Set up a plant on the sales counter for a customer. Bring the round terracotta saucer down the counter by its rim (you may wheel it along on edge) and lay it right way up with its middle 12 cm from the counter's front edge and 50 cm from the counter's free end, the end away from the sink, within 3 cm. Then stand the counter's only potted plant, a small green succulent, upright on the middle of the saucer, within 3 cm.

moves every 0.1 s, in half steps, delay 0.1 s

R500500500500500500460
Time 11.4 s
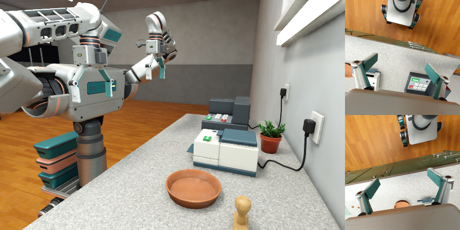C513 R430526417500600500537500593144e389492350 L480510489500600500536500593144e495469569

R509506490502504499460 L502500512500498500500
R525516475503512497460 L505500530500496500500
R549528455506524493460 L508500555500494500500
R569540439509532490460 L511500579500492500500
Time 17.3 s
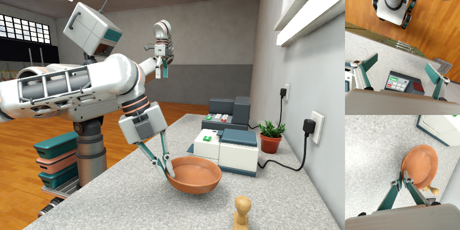C513 R496563359538592506591461513006e390522345 L486510525500600500523500597144e490475604

R499392565
R499398580
R498416600
R497436613
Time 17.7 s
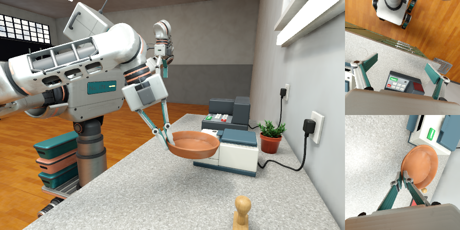C513 R496545371538592505591461513006e394515346 L486510525500600500523500597144e490475604

R496462624
R497478630
R497490632
R497494632
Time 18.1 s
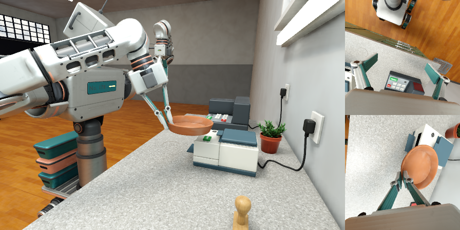C513 R496540392538592505591461513006e402510350 L486510525500600500523500597144e490475604

R496494633
R496496633
R496494633
R497496632
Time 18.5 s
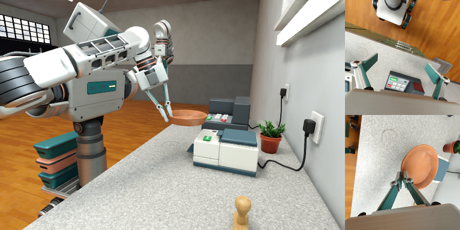C513 R496539415538592505591461513006e413507355 L486510525500600500523500597144e490475604

R497496632
R496496633
R496496633e576488575
R497498632
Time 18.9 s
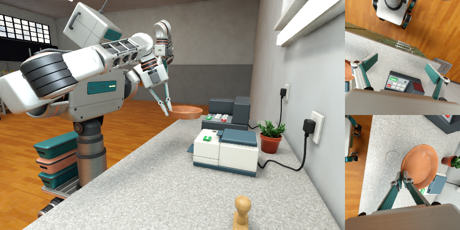C513 R496540438538592505591462513006e426504366 L486510525500600500523500597144e490475604

R497510630
R497526626
R497550613
R496572600
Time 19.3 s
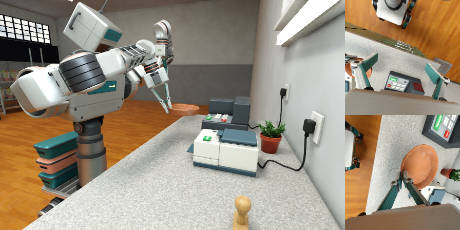C513 R496543461538592505591461513006e439503380 L486510525500600500523500597144e490475604

R497594581e544562554
R499606563
R497604542
R497592527
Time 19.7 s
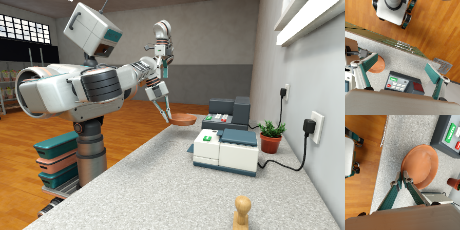C513 R496560475538592505591461513006e448511390 L486510525500600500523500597144e490475604

R498568516
R497548508
R499530503
R498524501
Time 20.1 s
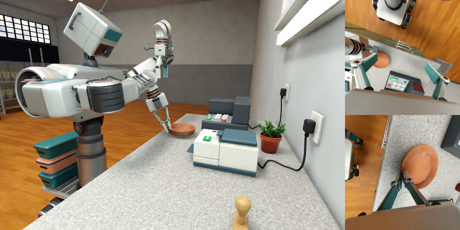C513 R496572477538592506591461513006e450520393 L486510525500600500523500597144e490475604

R500512500
hold
hold
hold
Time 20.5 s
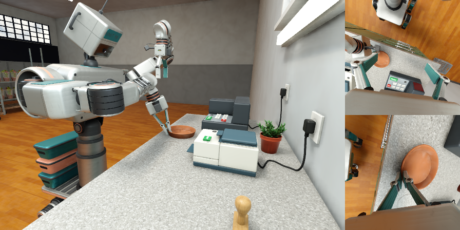C513 R496575477539592506591461513006e450522392 L486510525500600500523500597144e490475604

R500500500500500500522 L516508485499502496464
R497498499 L537518468496502491500
R490478497 L563530448493504483500
R481454496500500500500 L584540433491506478500
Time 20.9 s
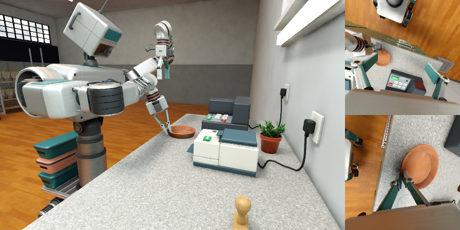C513 R496575477539592506591461513015e450522393 L490512521503600499524501597137e491475602

R476424492500500504500e493454494 L593544423490508474500
R475402486499500509500e492440495 L597546419489508472500
R478386481499500513500e488424496 L601546418487508473500
R480378476498500516540e486414501 L603548417487508473500
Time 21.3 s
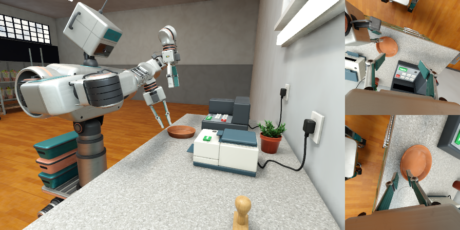C513 R492561476536593506592463514028e449515392 L505520508517598493529502596108e495478595

R482376477496500517540e484414504 L603548417487508473500
R483382479496500517540 L601548418488508470500
R486404482497500514540 L600548416488508470500
R490428487498500511540 L602546415488508470500
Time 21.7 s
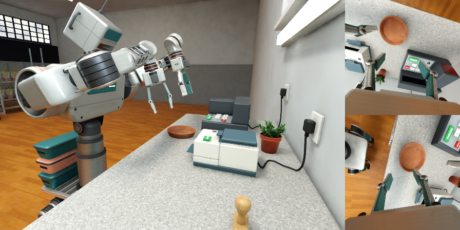C513 R489540472527596504595473514075e446501392 L523529494531594486534503594108e501483587

R493458494498500507540 L603546417487510471500
R497480497499500503540 L601546418487510471500
R500494500500500500520 L601546418487508471500e526556458
R500500500 L600546416487508471500e525558449
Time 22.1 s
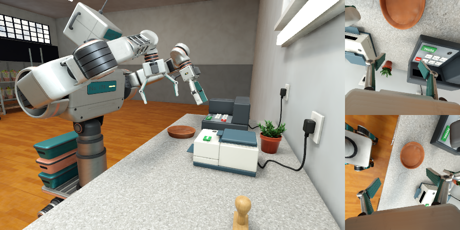C513 R488533471523597503596477514144e444493393 L540537479545586477539504592108e505490578

L600546416487508473500e523560448
L601546418488508470500e519560450
L601546418488508470500
L600546416488510470500
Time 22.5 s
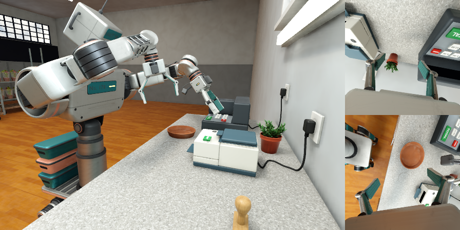C513 R488533471523597504596476514144e444493393 L557545464557577470544503590108e509500569

L601546418487510471500
L601546418487508473500
L598544421487508473500
L591540424489508472500
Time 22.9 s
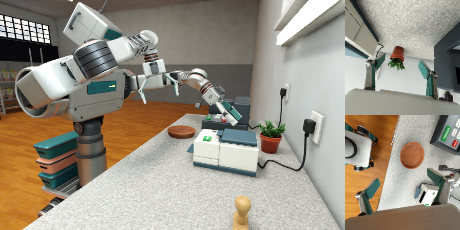C513 R488533471523597504596476514144e444493393 L575553450566565462549502587108e511511558

L573534440491506478500
L554524456493504483500
L533512474496502489500
hold
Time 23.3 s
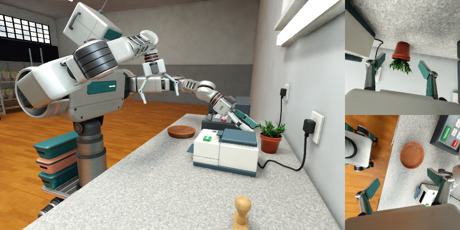C513 R488533471523597504596476514144e444493393 L586559439571555457552500585108e510520547

L506500498
hold
hold
L515510490
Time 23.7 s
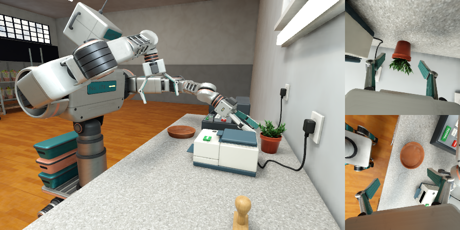C513 R488533471523597504596476514144e444493393 L588559438572553456552500585108e510521546

L531520481
L546534469
L555538466
L555538466
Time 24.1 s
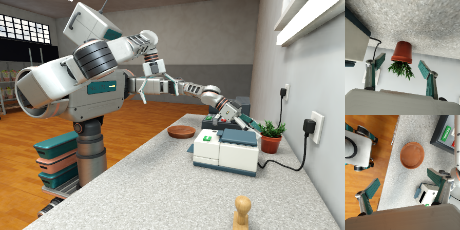C513 R488533471523597504596476514144e444493393 L593563435572554456552500585108e508524540

L552534469497500499490
L544528474
L531522481499500498500
L517514489
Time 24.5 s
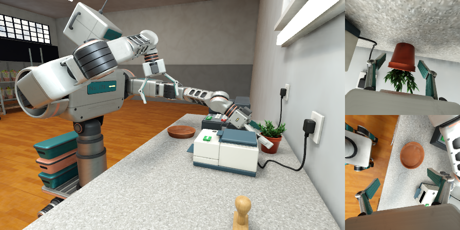C513 R488533471523597504596476514144e444493393 L602569429572553455552500585098e501529525

hold
R500500500
L503502501
hold
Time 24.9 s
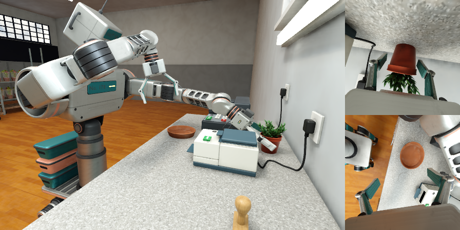C513 R488533471523597504596476514144e444493393 L603570428572553456552500585098e497530518

L500500500500500500475
L500500500
hold
hold
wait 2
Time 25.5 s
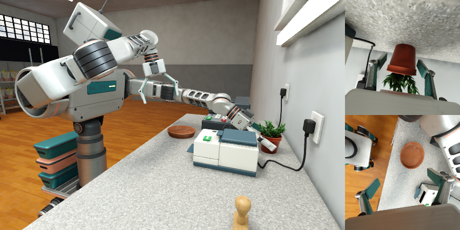C513 R488533471523597504596476514144e444493393 L603570428572553456552500585098e497530518

hold
hold
L500498500
L500486500
L500472500
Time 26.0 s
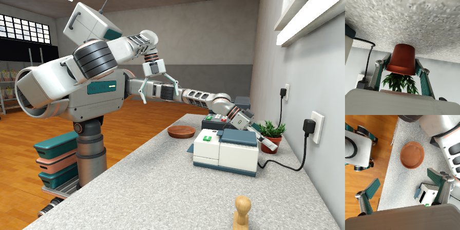C513 R488533471523597504596476514144e444493393 L603571428572553456552500585075e497530518

L500462500
L500464500
L500476500
hold
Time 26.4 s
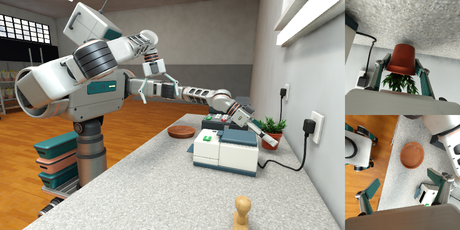C513 R488533471524597504596476514144e444493393 L603566428572553456552500585075e498528519

hold
hold
L484486508500502500500
L470476516500504500500
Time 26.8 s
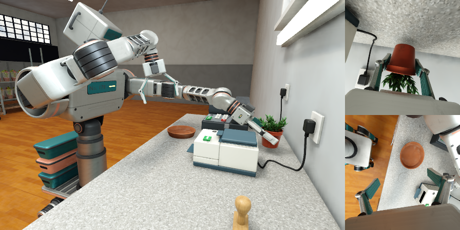C513 R488533471523597504596476514144e444493393 L603564428572553456552500585075e498527519

L450470530500508500500
L433470539500512500500
L420474544501516502500
L404480552501520502500
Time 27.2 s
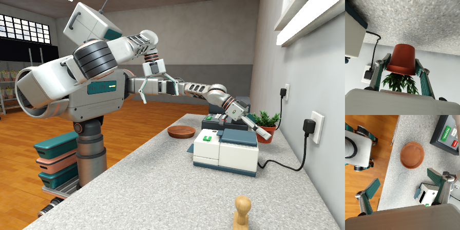C513 R488533470524597504596476514144e444493393 L596560432571553453556500583075e507523536

L391486562501526502500
L382492565501528502500
L380496568501530502500
L378500567501532502500e498504627
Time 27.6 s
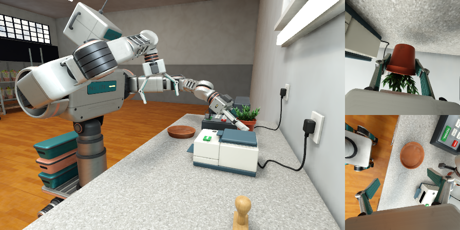C513 R488533471523597504596476514144e444493393 L579557442564553444566500575075e512520560

L378500567501532502500e490506624
L378500567501532502500e485506615
L377500565501530502500e479500611
L377500565501530502500e475500606
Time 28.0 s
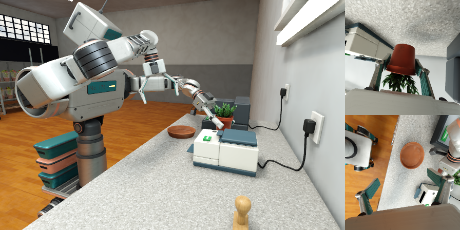C513 R488533471523597504596476514144e444493393 L558557454553553434578500562075e511520582

L377500565501530502500e470498600
L378504567500530500500e465500597
L380510566500530500500
L383524563500528500500
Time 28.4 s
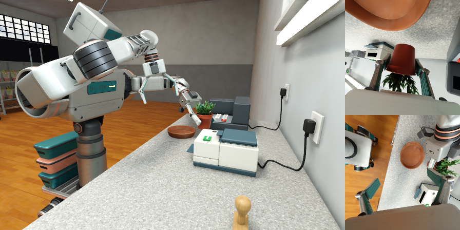C513 R488533471523597504596476514144e444493393 L538557466541553426588500548075e506520599

L391538557501524502500
L411546547501518502500
L436546533501512502500
L462542519501508502500
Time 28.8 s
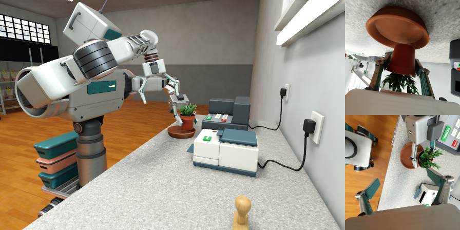C513 R488533471523597504596476514144e444493393 L519562477530553420594499535075e500523613

L482534509
hold
hold
hold
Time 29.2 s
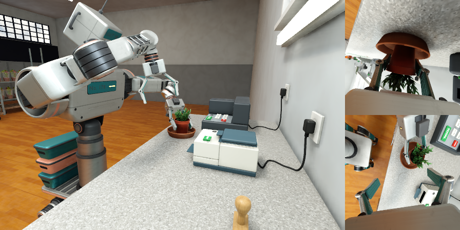C513 R488533471523597504596476514144e444493393 L514568479527553420595500532075e498527616

L500504500500500500527
hold
hold
hold
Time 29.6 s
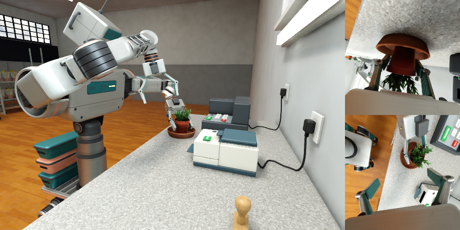C513 R488533471523597504596476514144e444493393 L514569479527553420595500532088e498527616

hold
hold
L499498503
L495488515
L489476532
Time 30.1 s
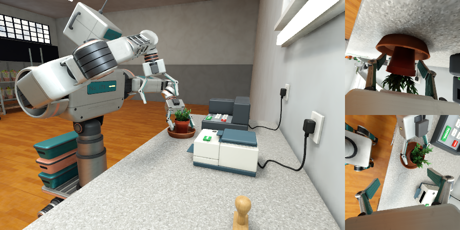C513 R488533471523597504596476514144e444493393 L514569479527553420595500532102e498527616

L480458555
L474444570500500500540
L474426572500500500540
L477412567500500500540
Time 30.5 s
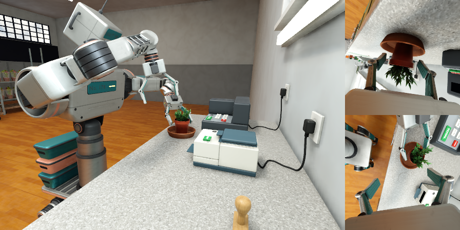C513 R488533470523597504596476514144e444493393 L512563488527553420595500532102e492523625

L482404552500502500531
L485406538
L490422523
L493442516501500502500
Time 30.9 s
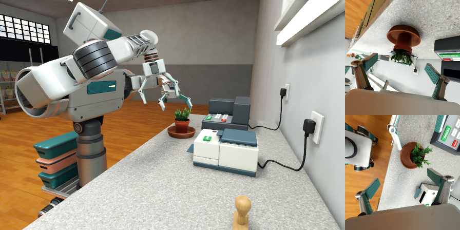C513 R488533471523597504596476514144e444493393 L508547498527553419595500532144e483518634

L497466508
hold
hold
L500500500
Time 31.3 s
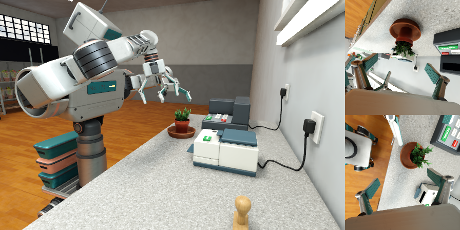C513 R488533471523597504596476514144e444493393 L507539500527553420595500532144e481516636

hold
hold
hold
hold
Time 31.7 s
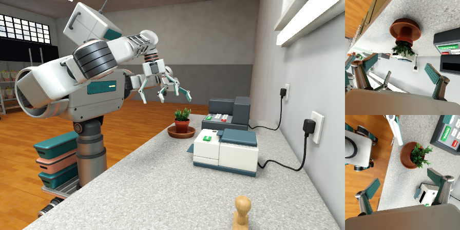C513 R488533471523597504596476514144e444493393 L507539500527553420595500532144e481516636

hold
hold
hold
hold
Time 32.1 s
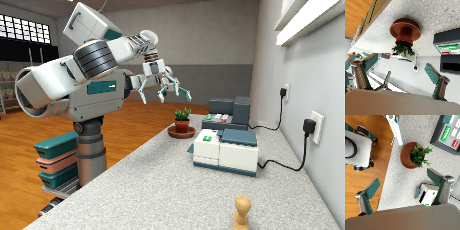C513 R488533471523597504596476514144e444493393 L507539500527553420595500532144e481516636

done
